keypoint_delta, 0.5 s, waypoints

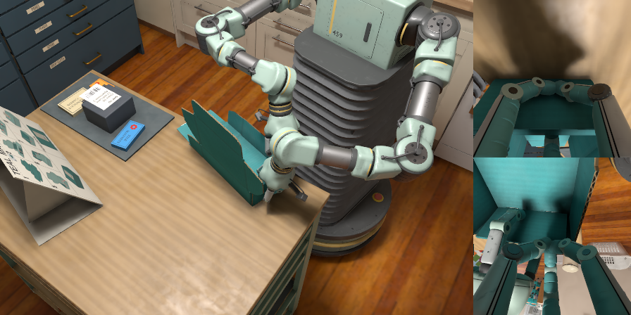R 123 945 769, 11 92 -37, 98 -3 20, 0, tips 0 -9 147, 2 2 143, -10 3 144. L 82 1003 714, -15 97 17, -35 11 -93, 7, tips 0 10 142, 6 2 140, -16 -10 145. Base. Camera 1031, -1 77 64, 100 1 0

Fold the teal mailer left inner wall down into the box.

R499515498494503505503503507t500506497i493493495m516498494 L482499521536503467531508454t500502500i502494502m506504496 B500500500
